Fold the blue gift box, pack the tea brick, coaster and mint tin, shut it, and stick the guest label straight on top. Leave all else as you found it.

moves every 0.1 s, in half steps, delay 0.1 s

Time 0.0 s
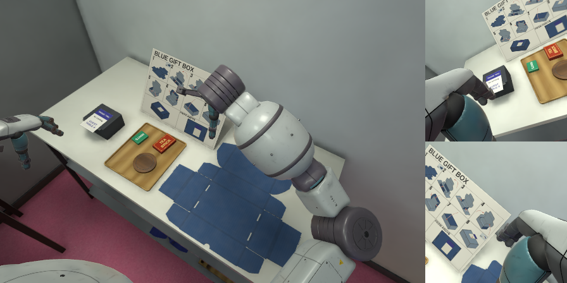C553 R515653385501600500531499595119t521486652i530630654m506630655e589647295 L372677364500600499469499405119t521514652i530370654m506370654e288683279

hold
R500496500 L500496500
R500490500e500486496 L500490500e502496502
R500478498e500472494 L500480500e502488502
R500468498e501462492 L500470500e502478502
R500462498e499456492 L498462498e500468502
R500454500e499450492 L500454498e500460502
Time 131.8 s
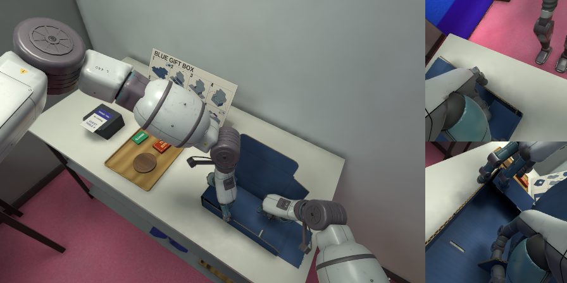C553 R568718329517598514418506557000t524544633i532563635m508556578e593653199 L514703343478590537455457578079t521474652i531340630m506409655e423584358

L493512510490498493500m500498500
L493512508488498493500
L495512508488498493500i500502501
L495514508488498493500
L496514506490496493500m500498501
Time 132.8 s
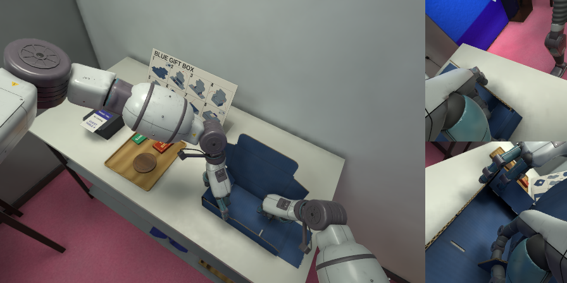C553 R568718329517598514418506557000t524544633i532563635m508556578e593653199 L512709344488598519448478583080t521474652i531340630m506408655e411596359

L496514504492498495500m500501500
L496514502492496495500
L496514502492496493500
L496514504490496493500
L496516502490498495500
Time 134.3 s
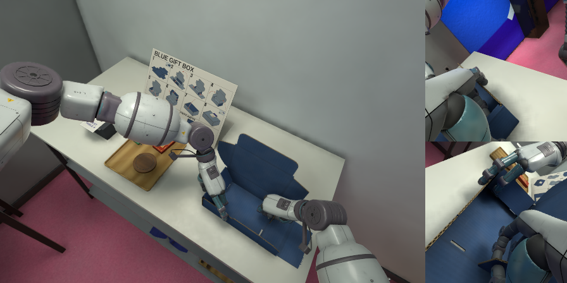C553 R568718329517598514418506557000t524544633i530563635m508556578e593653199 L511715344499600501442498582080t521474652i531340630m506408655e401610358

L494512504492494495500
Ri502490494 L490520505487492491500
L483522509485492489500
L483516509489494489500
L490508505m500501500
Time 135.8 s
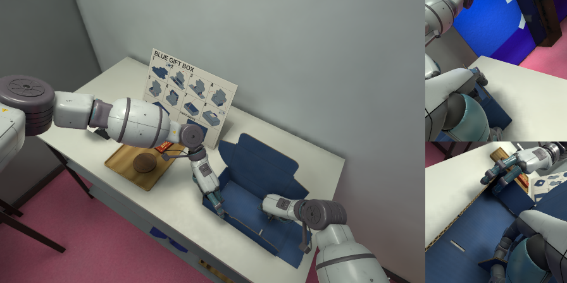C553 R567718329517598514418506557000t524545633i529563635m508556578e593653199 L509719345508599491439512578056t519451651i530340631m506411656e393618356

Rt502513493 Lt507473490i499501500
Lt509473489
Lt510474488
Lt510474487i499503502
Lt509474487
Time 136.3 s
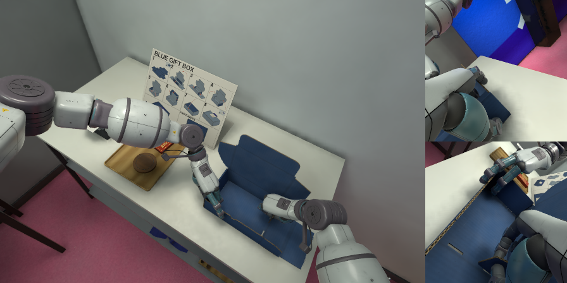C553 R568718329517598514418506557000t524545633i529563635m508556578e593653199 L508719345507599491439511579045t524438648i532338628m506408658e393618356

Lt509475487i498505504
hold
hold
Lt501498496m500506496
Lt499504499m500517496
Lt498509501
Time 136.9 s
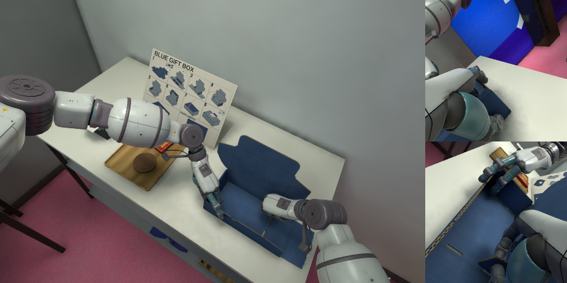C553 R568718329517598514418506557000t524545633i529563635m508556578e593653199 L508719345507599492440511579044t527437648i533338629m505407657e394618356

Lt499504499i497503502m501515497
L498500502t500496497i496501500m501511497
Lt501491496i496499499m501509497
Rt501513493i501490493 Lm501508497
hold
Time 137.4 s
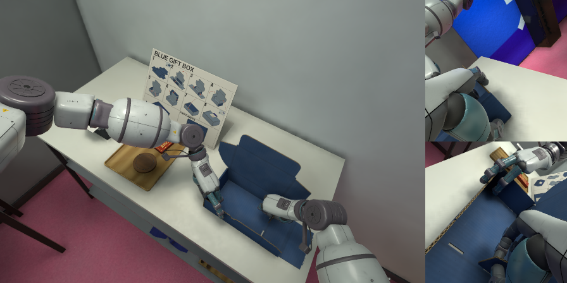C553 R568718329517598514418506557000t524545633i529563635m508556578e593653199 L509719345508599491440512579045t526442648i532341630m505413657e393618356

hold
L498504502491498491500
L498506502485498481500
L498506504489498485500m501509497
L500500504494498494500m501510497
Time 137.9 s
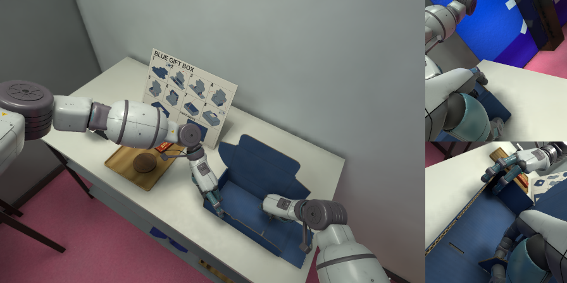C553 R568718329516598514418506557000t524545633i529563635m508556578e593653199 L509720344514598486441520578044t526441648i531340630m505413657e391623354

L502498502m501512497
Lm500513496
hold
hold
Rt500513494 Lm501514498
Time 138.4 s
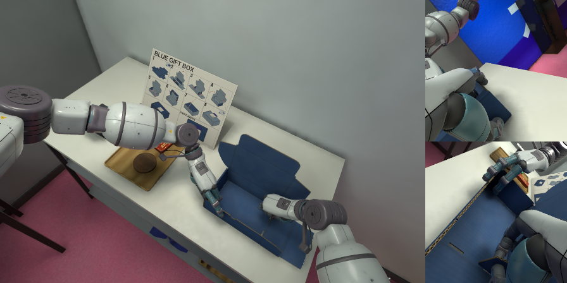C553 R568718329517598514418506557000t524545633i529564635m508556578e593653199 L509720345517597484441523578043t526440647i531340630m505414657e390624354

Lm501513498
hold
hold
hold
hold
hold
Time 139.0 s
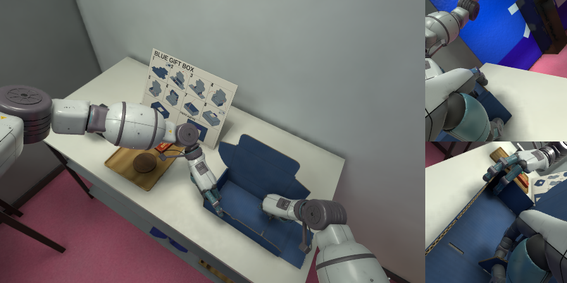C553 R568718329517598514418506557000t523545633i529564635m508556578e593653199 L509720345517597484441523578043t526441648i531340630m505416659e390624354

hold
hold
hold
L500500500
L498498498
L498496498
hold
L498498500
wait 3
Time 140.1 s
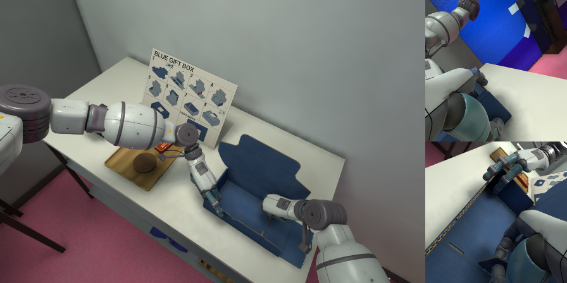C553 R568718329517598514418506557000t523545633i529564635m508556578e593653199 L509719344517597484441523578043t526441648i530340630m505416659e389624354

L498502500491498489500
L498504502485498479500
Rt499512493 L496508502489498483500
L498502502495498492500
hold
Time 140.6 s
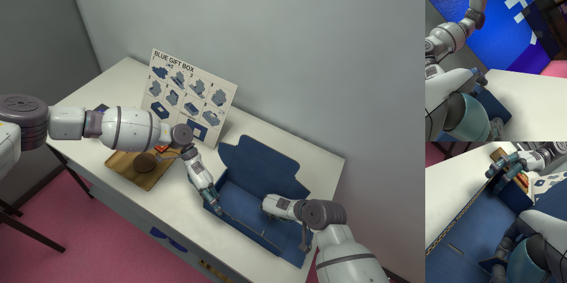C553 R567718329517598514418506557000t523545633i529564635m508556578e593653199 L508720344526594478444533575042t526440648i530340630m505417659e386629352

hold
hold
hold
Lm501514496
Lm501515495
hold
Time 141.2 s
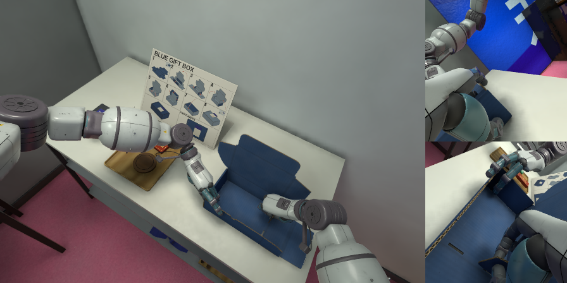C553 R568718329517598514418506557000t523545633i529564635m508556578e593653199 L508720344526594477444534575042t526440648i530340630m505417659e386630351

hold
hold
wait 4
L504498498505500510500
L506498498513502521500
L510496499516504525500
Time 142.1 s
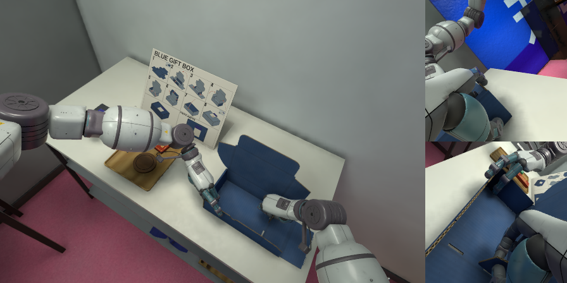C553 R567718329517598514418506557000t523545633i529564635m508556578e593653199 L509720344522595480443529577041t526441648i530340630m505418659e387629352

Rt498510494i501490494 L508498497516504525500
Rt499511494 L508498497516502527500e551446518
Rt499512494 L506498496516502525500e551446516
Ri497493496 L506498498511502517500
Rt500514493i495494496
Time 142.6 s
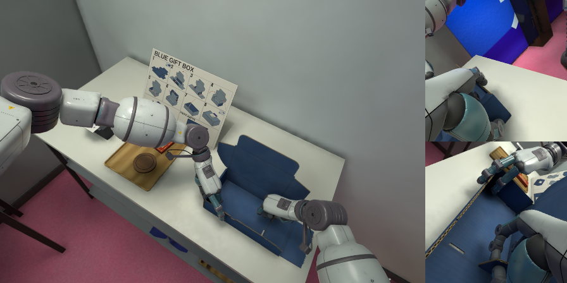C553 R568718329517598514418506557000t522544633i534562635m508556578e593652199 L509719344501600494442505582043t527444649i530340630m506421658e398616356

hold
Ri499492495
Ri502489493
hold
Lm500509496
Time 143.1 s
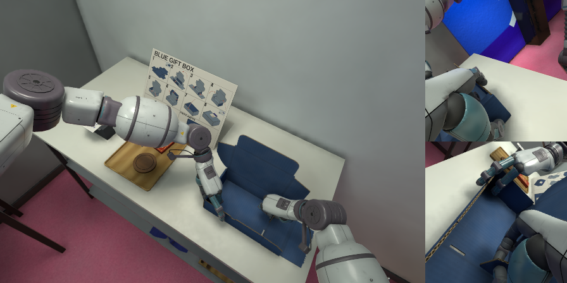C553 R568718329517598514418506557000t520544633i529563635m508556578e593652199 L509719344499600494442504582043t527444649i529340630m506421658e400614357

Lm501517492
hold
hold
hold
hold
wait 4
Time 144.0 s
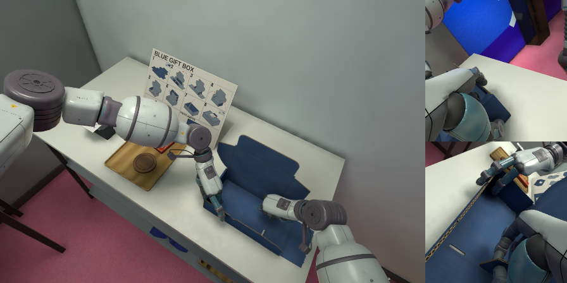C553 R568718329517598514418506557000t520544633i530563635m508556578e593652199 L509720344499600494443504582042t527444649i529340630m506423657e400615357

Rt503513493i501491494 L502502500505502508500
L504502498509504515500
Rt503512494i501492494 L506502498513506519500
Rt503509495i502493495 L504504498513504519500
hold
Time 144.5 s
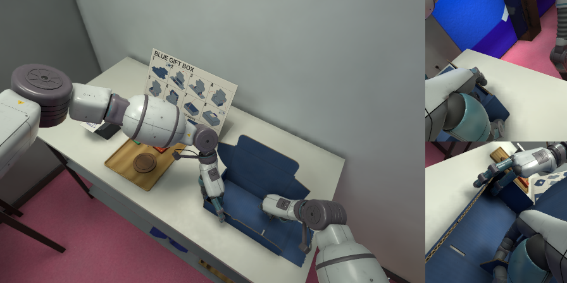C553 R568718329517598514418506557000t520544633i528563635m508556577e593652199 L510720344490599501446494584042t527444649i529340630m506424656e406611357

L500504500504500506500m501514494
Rt502510495 L500504500500500502500
Rt502512494i500492495
Rt502513494i500491495
Rt503513493i501490494
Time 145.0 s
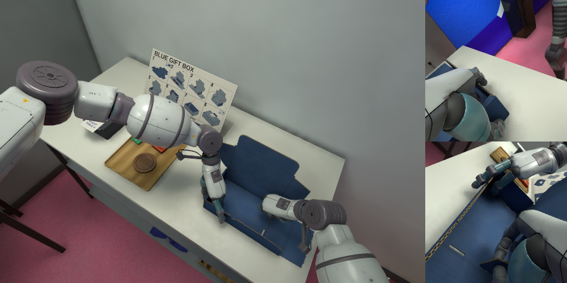C553 R568718329517598514418506557000t520544633i528563635m508556577e593652199 L510720344486599503447490584042t527444649i529340630m506424656e410609358

Lm499508498
Lm500518491
hold
hold
L500504502m502516492
hold
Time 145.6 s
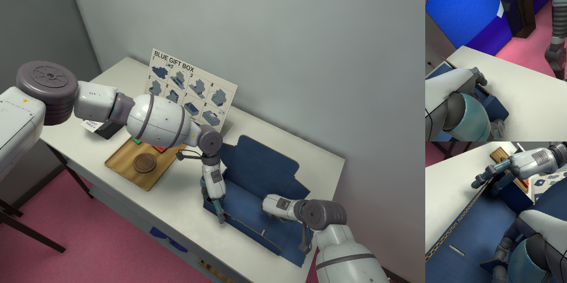C553 R568718329517598514418506557000t521544633i529563635m508556578e593652199 L509720344486599503447490584041t527444649i529340630m505425655e410609358

hold
hold
hold
hold
L502508498507498509500
L504510498511498515500
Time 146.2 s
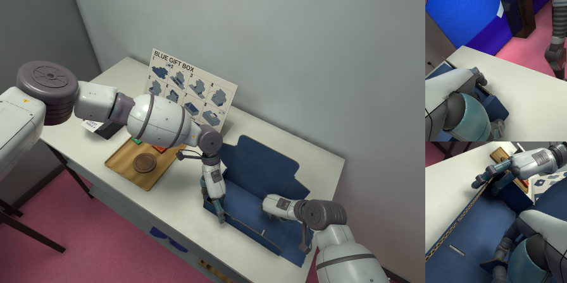C553 R568718329517598514418506557000t521544633i529563635m508556578e593652199 L509720344485599503447490584041t527444649i529340630m506425655e410609358

L504510498509500513500
hold
hold
hold
hold
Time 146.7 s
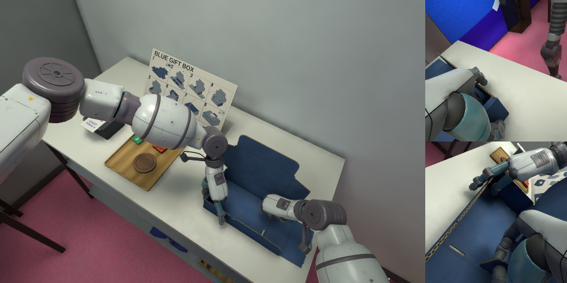C553 R568718329517598514418506557000t521544633i529563635m508556578e593652199 L510720343480598508449483584042t528445649i530340630m506426655e415606358

Lm500504499
Lm501517491
hold
hold
hold
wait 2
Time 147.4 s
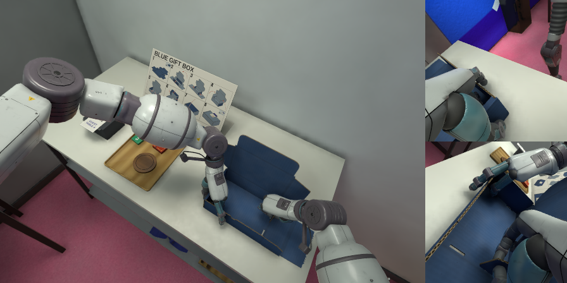C553 R568718329517598514418506557000t521544633i529563635m508556578e593653199 L510720343480598508449483584042t528445649i530340630m507426654e415606358

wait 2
R502500500t502507497i501495497
R502498500t500500499i500499500m500500501
Rt500499500i500501500m500500501
R500490500m500500499
R496460496t500499500i500501500m500500499
R492432493500500502500i500501500
R490426497501502508500t500495499i499505500m500500501
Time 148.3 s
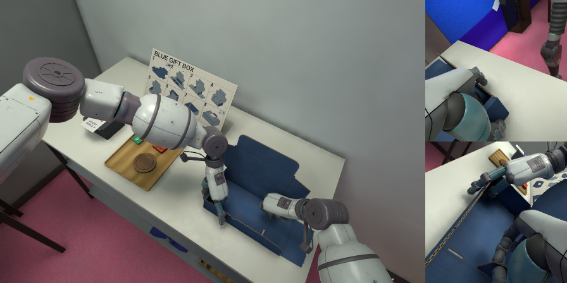C553 R567710328517598514418506557000t521542634i529564635m508556577e595650198 L510720344480598508449483584042t528445649i530340630m507426654e415606358

R485438507503504518500t502492500i498512500m500499507
R481456517504504526500t503490501i498514500m500501509
R480468527506506532500t503490502i498514500m500499511
R478478530508506535500t502490502i498512500m500499509
R476480532508506535500t500489502i498512500
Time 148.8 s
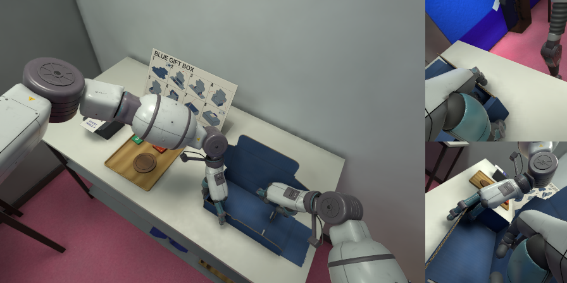C553 R562699332498598518421487560017t523531635i526581635m508555588e595650198 L510720343480598508448483584042t528445649i530340630m507426654e415606358

R476486532510508535500t498489507i498511501
R472490534510508535500t496489512i497511507m500500501e477534510
R467500536512506533500t496493512i497508509m500500501e471540510
R461508539516506529500t497497506i498505507e463548511
R455522543518508525500t499501500e453556511
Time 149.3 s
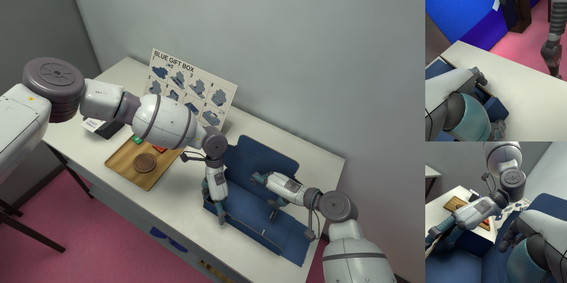C553 R553696341470591527433459562040t520516647i523598643m508554592e589658201 L510720343480598508448483584042t528445649i530340630m507426654e415606358

R449528544518508523500t500501497
R445532544521508522500t502502496
R447534542521508520500t503501497
R455532535515506513500
R464524528507504509500
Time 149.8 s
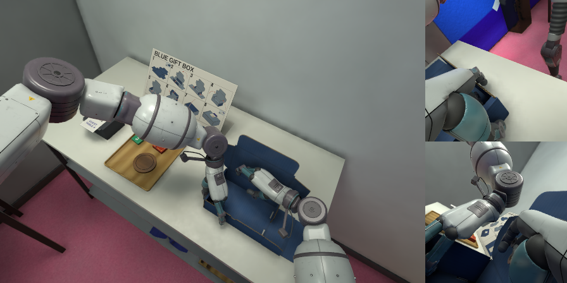C553 R539702353455578544447437557038t522518644i522598645m508554593e575674205 L510720343480598508448483584042t528445649i530340630m507426654e415606358

R470518522
R473518516e487508513
R483512511e495502508
hold
hold
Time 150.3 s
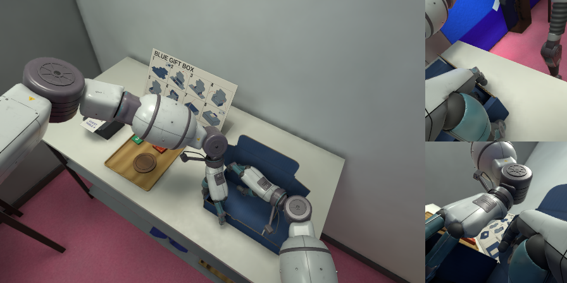C553 R532706357454576546449435556038t522518644i522598645m508554593e568679209 L510720343480598508448483584042t528445649i530340630m507426654e415606358

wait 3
R500500498
hold
R500500498
hold
hold
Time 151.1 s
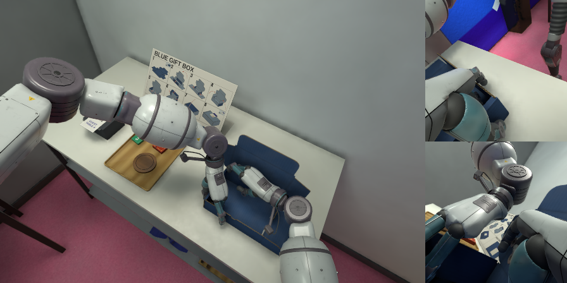C553 R532705357454576546449435556038t522518644i522598645m508554593e569679209 L510720343480598508448483584042t528445649i530340630m507426654e415606358

R488504501502498498500
R478508500
R472512500500498496500
R476514500500498496500
R486516501
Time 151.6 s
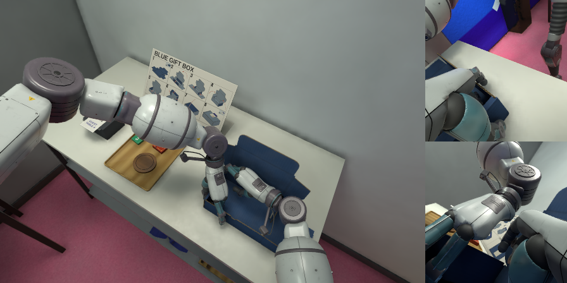C553 R528707357455577546447436555038t522518644i522598645m508554593e567680208 L510720343480598508448483584042t528445649i530340630m507426654e415606358

R494520500
R500514500
hold
hold
hold
R500506502
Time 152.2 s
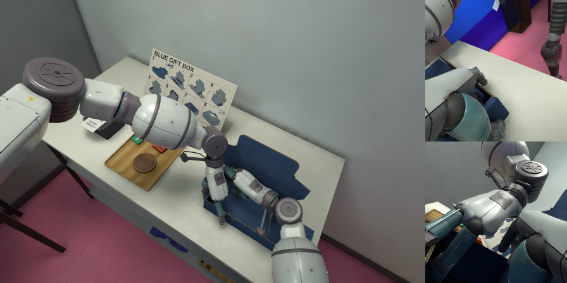C553 R526710357455577546446436555038t522518644i522598645m508554593e566681209 L510720343480598508448483584042t528445649i530340630m507426654e415606358

R500512502
R500514500
R502514500
R502516500
R502518502
